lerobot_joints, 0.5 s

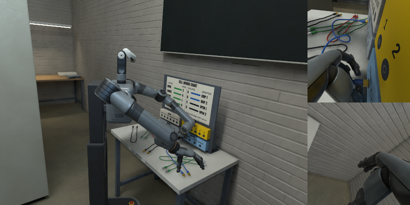R joints 60 129 -96 120 -116 2 -147, 423 -466 225, 25 -10 -96, 97 3 25, 96, tips 17 -13 122, 29 106 123, 6 107 125, -18 107 121. L joints 73 26 -103 52 -108 88 24, 586 220 47, 50 36 -79, 76 -62 20, 8, tips 17 -29 107, 26 -64 108, 6 -44 75, -13 -40 69. Torso joints 745. Base. Camera 112 -1295 807, 12 95 -27, 99 -11 6
{"right_j1.pos": 59.6, "right_j2.pos": 129.1, "right_j3.pos": -96.0, "right_j4.pos": 120.0, "right_j5.pos": -116.2, "right_j6.pos": 2.4, "right_j7.pos": -147.1, "right_grip.pos": 100, "right_thumb_x.pos": 16.9, "right_thumb_y.pos": -12.8, "right_thumb_z.pos": 121.9, "right_index_x.pos": 29.1, "right_index_y.pos": 106.0, "right_index_z.pos": 123.5, "right_middle_x.pos": 5.6, "right_middle_y.pos": 107.0, "right_middle_z.pos": 124.6, "right_ring_x.pos": -18.0, "right_ring_y.pos": 106.8, "right_ring_z.pos": 121.1, "left_j1.pos": 73.5, "left_j2.pos": 26.3, "left_j3.pos": -103.1, "left_j4.pos": 51.7, "left_j5.pos": -107.6, "left_j6.pos": 87.9, "left_j7.pos": 24.3, "left_grip.pos": 8, "left_thumb_x.pos": 17.4, "left_thumb_y.pos": -29.2, "left_thumb_z.pos": 107.3, "left_index_x.pos": 25.5, "left_index_y.pos": -63.8, "left_index_z.pos": 108.3, "left_middle_x.pos": 5.6, "left_middle_y.pos": -43.7, "left_middle_z.pos": 74.7, "left_ring_x.pos": -13.0, "left_ring_y.pos": -39.8, "left_ring_z.pos": 69.4, "t1.pos": 744.6, "forward.pos": 0.0, "left.pos": 0.0, "turn_left.pos": 0.0}

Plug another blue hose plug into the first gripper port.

{"right_j1.pos": 59.7, "right_j2.pos": 129.1, "right_j3.pos": -95.9, "right_j4.pos": 120.1, "right_j5.pos": -116.2, "right_j6.pos": 2.4, "right_j7.pos": -147.1, "right_grip.pos": 100, "right_thumb_x.pos": 16.8, "right_thumb_y.pos": -12.7, "right_thumb_z.pos": 121.9, "right_index_x.pos": 29.1, "right_index_y.pos": 105.9, "right_index_z.pos": 123.5, "right_middle_x.pos": 5.6, "right_middle_y.pos": 107.0, "right_middle_z.pos": 124.6, "right_ring_x.pos": -18.0, "right_ring_y.pos": 106.8, "right_ring_z.pos": 121.1, "left_j1.pos": 74.4, "left_j2.pos": 27.6, "left_j3.pos": -103.1, "left_j4.pos": 54.3, "left_j5.pos": -107.4, "left_j6.pos": 88.7, "left_j7.pos": 25.3, "left_grip.pos": 8, "left_thumb_x.pos": 18.0, "left_thumb_y.pos": -28.5, "left_thumb_z.pos": 107.8, "left_index_x.pos": 25.4, "left_index_y.pos": -63.6, "left_index_z.pos": 108.2, "left_middle_x.pos": 5.6, "left_middle_y.pos": -43.5, "left_middle_z.pos": 74.5, "left_ring_x.pos": -13.0, "left_ring_y.pos": -40.9, "left_ring_z.pos": 68.6, "t1.pos": 744.5, "forward.pos": 0.1, "left.pos": 0.0, "turn_left.pos": 0.0}
